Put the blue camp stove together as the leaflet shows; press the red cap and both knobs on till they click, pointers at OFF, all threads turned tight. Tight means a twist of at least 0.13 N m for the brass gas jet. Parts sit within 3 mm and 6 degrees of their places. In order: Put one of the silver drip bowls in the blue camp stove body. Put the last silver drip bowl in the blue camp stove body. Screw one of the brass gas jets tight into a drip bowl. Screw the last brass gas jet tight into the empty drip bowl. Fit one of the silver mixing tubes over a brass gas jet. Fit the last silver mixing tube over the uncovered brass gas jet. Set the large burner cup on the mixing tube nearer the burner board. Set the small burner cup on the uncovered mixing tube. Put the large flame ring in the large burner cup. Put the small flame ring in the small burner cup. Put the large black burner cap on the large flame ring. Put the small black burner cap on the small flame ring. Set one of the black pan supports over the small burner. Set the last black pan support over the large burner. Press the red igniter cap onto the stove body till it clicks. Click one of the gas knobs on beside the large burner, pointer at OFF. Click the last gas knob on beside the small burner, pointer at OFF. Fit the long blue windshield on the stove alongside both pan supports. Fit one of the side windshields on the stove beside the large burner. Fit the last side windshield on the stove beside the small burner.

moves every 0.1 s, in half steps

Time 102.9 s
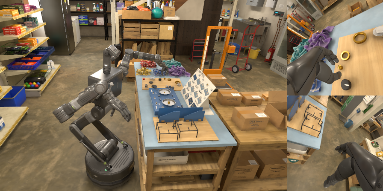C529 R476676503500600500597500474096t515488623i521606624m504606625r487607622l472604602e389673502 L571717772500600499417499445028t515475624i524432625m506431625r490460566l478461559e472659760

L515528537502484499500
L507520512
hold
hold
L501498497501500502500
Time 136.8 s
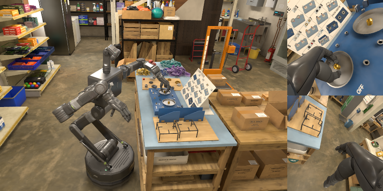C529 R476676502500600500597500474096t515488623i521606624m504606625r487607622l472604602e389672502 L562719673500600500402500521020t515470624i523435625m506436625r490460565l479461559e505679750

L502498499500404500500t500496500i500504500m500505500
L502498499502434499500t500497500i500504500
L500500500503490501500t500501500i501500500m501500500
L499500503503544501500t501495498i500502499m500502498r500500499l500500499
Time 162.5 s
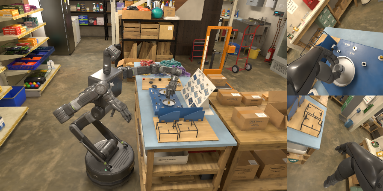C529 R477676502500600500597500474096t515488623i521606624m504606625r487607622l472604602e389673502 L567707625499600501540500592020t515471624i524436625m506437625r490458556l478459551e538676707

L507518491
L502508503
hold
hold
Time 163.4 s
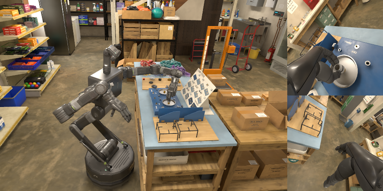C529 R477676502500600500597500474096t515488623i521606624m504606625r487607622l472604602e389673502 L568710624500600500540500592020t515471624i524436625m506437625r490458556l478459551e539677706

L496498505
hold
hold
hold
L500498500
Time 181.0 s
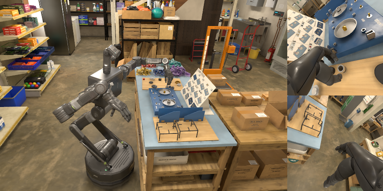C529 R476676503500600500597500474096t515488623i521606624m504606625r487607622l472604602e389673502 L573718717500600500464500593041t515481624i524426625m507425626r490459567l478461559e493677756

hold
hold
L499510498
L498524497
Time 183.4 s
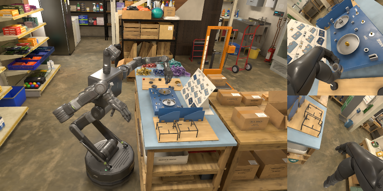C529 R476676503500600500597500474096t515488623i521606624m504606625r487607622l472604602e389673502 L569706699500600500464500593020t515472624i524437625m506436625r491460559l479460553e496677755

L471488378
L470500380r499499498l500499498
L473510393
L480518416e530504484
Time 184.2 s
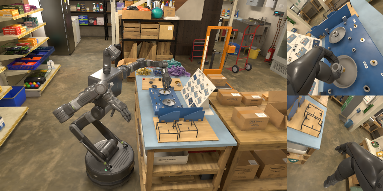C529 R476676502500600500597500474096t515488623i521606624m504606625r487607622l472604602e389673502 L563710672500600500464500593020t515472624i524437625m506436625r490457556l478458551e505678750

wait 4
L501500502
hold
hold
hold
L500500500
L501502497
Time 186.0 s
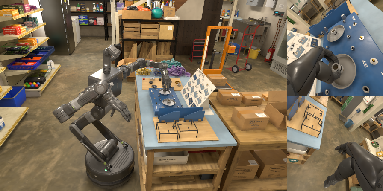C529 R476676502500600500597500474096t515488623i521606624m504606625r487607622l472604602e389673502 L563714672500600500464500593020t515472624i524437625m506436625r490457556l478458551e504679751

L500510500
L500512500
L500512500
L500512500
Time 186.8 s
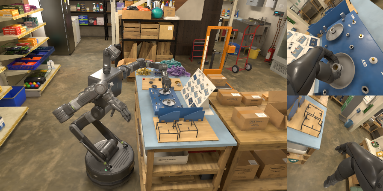C529 R476676502500600500597500474096t515488623i521606624m504606625r487607622l472604602e389673502 L563717672500600500464500593020t515472624i524437625m506436625r490457556l478458551e504679751

Lt501486496m500507498
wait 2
Lt501488497m500506498
Lt501494499i499503499m500503499
Lt500501500i500499500m499500500
Lm500499500
Lt500501500i500498500m500498500
Lt500502500i500498500m500498500
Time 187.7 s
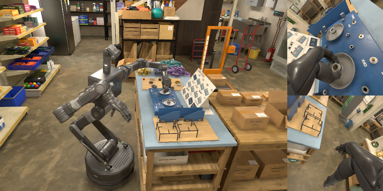C529 R476676502500600500597500474096t515488623i521606624m504606625r487607622l472604602e389673502 L563717672500600500464500593024t514474624i524435625m506434626r490457556l478458551e504679751

Lt500503500i500497500m500496500
Lt500505500i500494500m500494500r500502503l500501501
Lt501503500r500502506l500502505
Lr500502506l500501504
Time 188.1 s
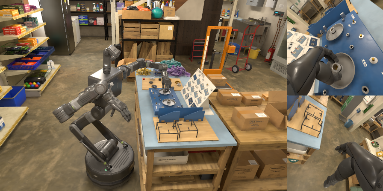C529 R476676502500600500597500474096t515488623i521606624m504606625r487607622l472604602e389673502 L563717672500600500464500593034t515478624i524429625m506428626r490459560l478460554e504679751

Lm500500499r500500503l500501503
Li500499500r500500502l501502503
Lr500500502
Ll501501503
Lr500500502
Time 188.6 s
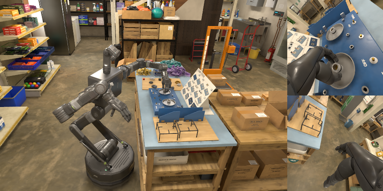C529 R476676502500600500597500474096t515488623i521606624m504606625r487607622l472604602e389673502 L563717672500600500464500593035t515478624i524428625m506428625r490460564l479462558e504679751

L500494500r500500502
L500486500r500500502l500499501
L500476500
L500470500t500501500i500499500m500499500l500499501
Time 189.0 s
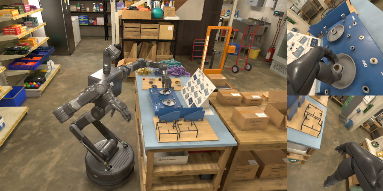C529 R476676502500600500597500474096t515488623i521606624m504606625r487607622l472604602e389673502 L563714672500600500464500593035t515478624i524428625m506428625r490460566l479461559e504679751

L497466511t500507500i500494500m500493500
L491464528500498500500t500512500i500488500m500488500
L485472560500492500500t500517500i500484500m500484500
L476488592500488500500t500514500i500487500m500487500
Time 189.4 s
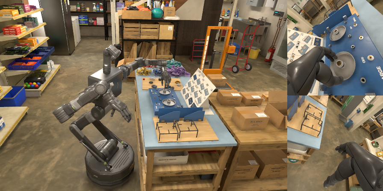C529 R477676502500600500597500474096t515488623i521606624m504606625r487607622l472604602e389673502 L561708680500600500461500592062t515492624i524414625m506414625r490460566l479461560e500678753

L470502613501486502500
L468508622501484502500
L469510623500482500500t500501500
L470510621500480500500e398490524
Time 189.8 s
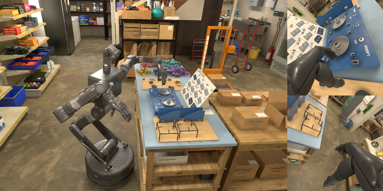C529 R476676503500600500597500474096t515488623i521606624m504606625r487607622l472604602e389673502 L555710704500600500451501587073t515498624i524410625m506409625r490460566l479461560e480674761

L468510622501478502500e407496516
L468510622501478502500
L470510621501478502500
L471510622502478499500
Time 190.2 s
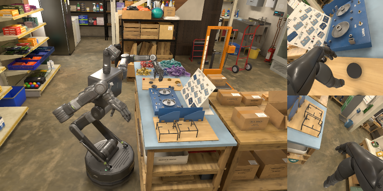C529 R476676503500600500597500474096t515488623i521606624m504606625r487607622l472604602e389673502 L548712728500600500438500578073t515498624i524410625m506409625r490460566l479461560e463673763

L471510622502478499500
L469508623500480500500
L470508621501482502500
L470510621501482502500
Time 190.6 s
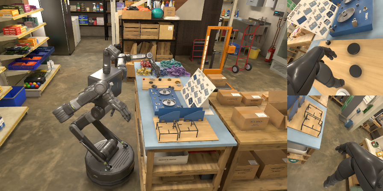C529 R476676503501600500597499474096t515488623i521606624m504606625r487607622l472604602e389673502 L542714753500600500428500569073t515498624i524410625m506409625r490460566l479461560e452673763

L473514614501484502500
L476520600500488500500
L482524576503492501500
L491526543
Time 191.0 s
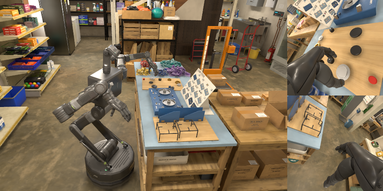C529 R476676503500600500597500474096t515488623i521606624m504606625r487607622l472604602e389673502 L537718771500600500423500563073t515498624i524410625m506409625r490460566l479461560e449675762

L498518515503498501500
L499510503
hold
hold
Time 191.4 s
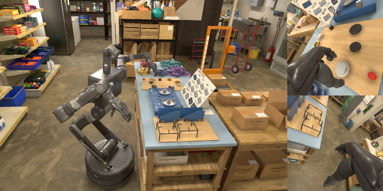C529 R476676503500600500597500474096t515488623i521606624m504606625r487607622l472604602e389673502 L537720773500600500422500563073t515498624i524410625m506409625r490460566l479461560e449675762

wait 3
L502498496
L504496495
hold
hold
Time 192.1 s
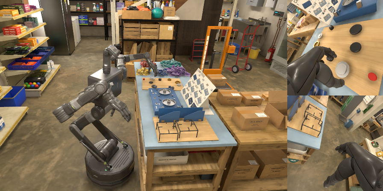C529 R476676503500600500597500474096t515488623i521606624m504606625r487607622l472604602e389673502 L537720772500600500422500563073t515498624i524410625m506409625r490460566l479461560e449675762

hold
L501512497
L501526497
L501538497
L502540499t500497500i500503500m500503500
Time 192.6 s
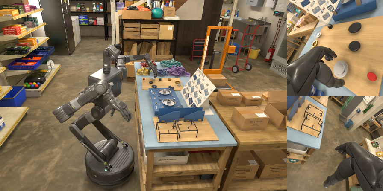C529 R476676503500600500597500474096t515488623i521606624m504606625r487607622l472604602e389673502 L537724772500600500422500563073t515498624i524410625m506409625r490460566l479461560e449676762

L502534499t500491500i500509500m500509500
L502524499t500498500i500501500m500501500
Lt500494500i500503500m500503500r500500499l500500499
Lt500499500i500503500m500502500r500501500l501500500
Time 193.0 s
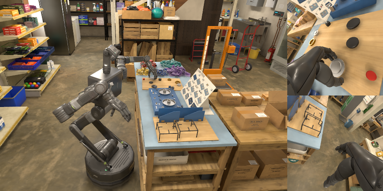C529 R476676503500600500597500474096t515488623i521606624m504606625r487607622l472604602e389673502 L537730772500600500422500563064t515492624i524414625m506413625r490460566l479461560e449678762

L501498497t500496500i500505500m500505500r500501500l501500500
Lt500496500i500505500m500505500r500500501
Lt500496500m500504500
Lt500495500m500502500r500499499
Lt501488499i499505500m500504499r500500497l500500498
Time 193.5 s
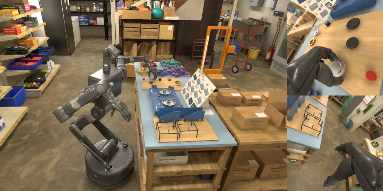C529 R476676503500600500597500474096t515488623i521606624m504606625r487607622l472604602e389673502 L537730772500600500422500563056t515489624i524418625m506418625r490460566l479461560e449678762

L500494500t501482498i499508499m500507498
L500484500r500500497l500500497
L504470488t501482498i499510499m500509499r500500497
L508458467i499510499r500500497l501500497
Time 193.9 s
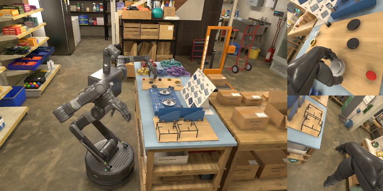C529 R476676503500600500597500474096t515488623i521606624m504606625r487607622l472604602e389673502 L537727772500600500422500563054t515488624i524419625m506419625r490460562l479461557e449677762

L516454437r500500497
L524462408r500500497l500499498
L532470385498500501500t501483498i499509499l500500498
L534476377r500499497l500500498e513492502
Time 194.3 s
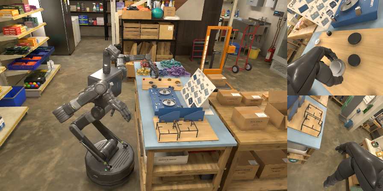C529 R476676503500600500597500474096t515488623i521606624m504606625r487607622l472604602e389673502 L541720756500600501422499563053t515488624i524419625m506419625r491460559l479460554e449674762

L534476375t501484498i499508499m500507498l500499498
L534476377
L533476376t501485498r499499499l500499499
L531476377m500507499l500499499
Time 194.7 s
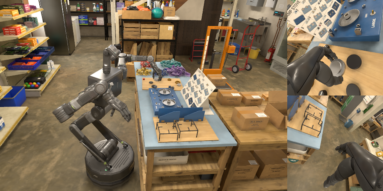C529 R476676503500600500597500474096t515488623i521606624m504606625r487607622l472604602e389672502 L547715732499600500422499563054t515488624i524419625m506419625r490459557l479459552e455671763

L533478376
L533478376t501484498r500498499
L534478377
L534476377
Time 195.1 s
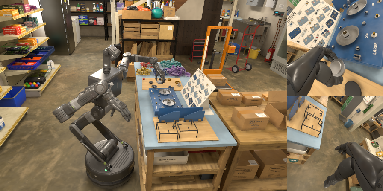C529 R476676503500600500597500474096t515488623i521606624m504606625r487607622l472604602e389672502 L554711707500600500422500563054t515488624i524419625m506419625r490457556l478458551e470670762

L534476377
L533476376
L531482384
L527490397t501485499
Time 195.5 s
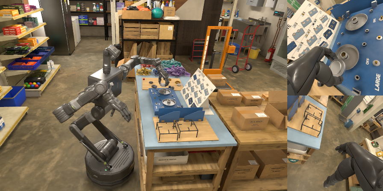C529 R476676502500600500597500474096t515488623i521606624m504606625r487607622l472604602e389672502 L560707683499600500422500563054t515488624i524419625m506419625r490457556l478458551e492675757

L520502425
L512514453
L507516480t501485498
L501510495
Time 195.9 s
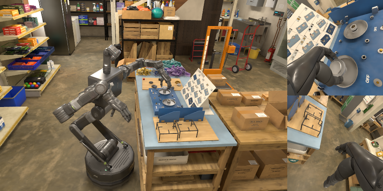C529 R477676502500600500597500474096t515488623i521606624m504606625r487607622l472604602e389672502 L563709672499600500422500563054t515488625i524420625m506419625r490457556l478458551e503679752

hold
hold
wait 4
L498498501
hold
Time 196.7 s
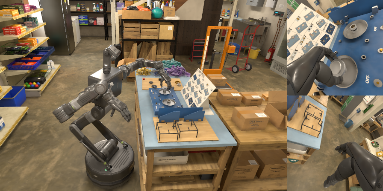C529 R476676502500600500597500474096t515488623i521606624m504606625r487607622l472604602e389672502 L563709672500600500422500563054t515488624i524420625m506419625r490457556l478458551e502679752

hold
hold
L500500500
L502502499
L502506499
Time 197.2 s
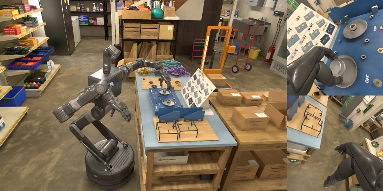C529 R476676502500600500597500474096t515488623i521606624m504606625r487607622l472604602e389672502 L563710672500600500422500563054t515488624i524420625m506419625r490457556l478458551e502679752

L502508499
L502510499
L500512500
L500512500
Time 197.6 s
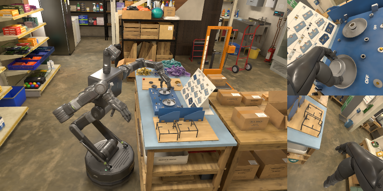C529 R476676502500600500597500474096t515488623i521606624m504606625r487607622l472604602e389672502 L563712672499600500422500563054t515488624i524420625m506419625r490457556l478458551e502679752

L500510500
L500506500
L500498500
hold
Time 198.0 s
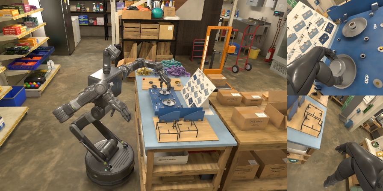C529 R476676502500600500597500474096t515488623i521606624m504606625r487607622l472604602e389672502 L563713672500600500422500563054t515488624i524420625m506419625r490457556l478458551e502679752

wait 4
Lt501487499i500506500m500506499
Lt500494500i500503500m500503500
Lt500501500i499500500m500499500
Lt500501500i500499500
Lt500501500i500498500m500498500
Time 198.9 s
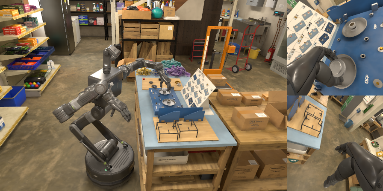C529 R476676502500600500597500474096t515488623i521606624m504606625r487607622l472604602e389672502 L563713672500600500422500563057t515490624i524418625m506418625r490457556l478458551e502679752

Lt500502500i500498500m500498500
Lt500504500i500496500m500496500
Lt500504500i500495500m500495500r500502504l500500503
Lr500501504l500501503
Lr500502507l501502506
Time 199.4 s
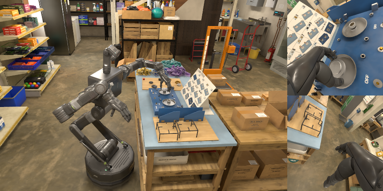C529 R476676502500600500597500474096t515488623i521606624m504606625r487607622l472604602e389672502 L563713672500600500422500563066t515494624i524413625m506412625r490458559l478459554e502679752

Ll500501503
Lr500500503l500500503
Lr500500502l500500502
Lr500500502
hold
L500494500r500500502l500500501
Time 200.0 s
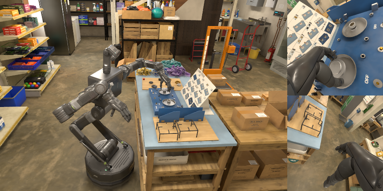C529 R476676502500600500597500474096t515488623i521606624m504606625r487607622l472604602e389672502 L563713672500600500422500563067t515495624i524413625m506412625r490459565l478460558e502679752

L500486500
L500476500l500501501
L500468500t500499500i500501500m500501500
L509466511500498500500
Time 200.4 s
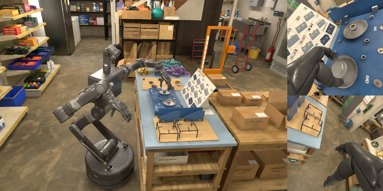C529 R476676502500600500597500474096t515488623i521606624m504606625r487607622l472604602e389672502 L563709672500600500422500563067t514495624i524413625m506412625r490459566l478461559e503679752

L521466527500494500500t501493500i500504500m500503500r500500499l501500499
L539478554500490500500t500497500i500503500m500503500r500501500l501500500
L556498578500484500500t500495500i500503500m500503500r500500499
L567514597500480500500t500501500i500501500m500501500r500500501
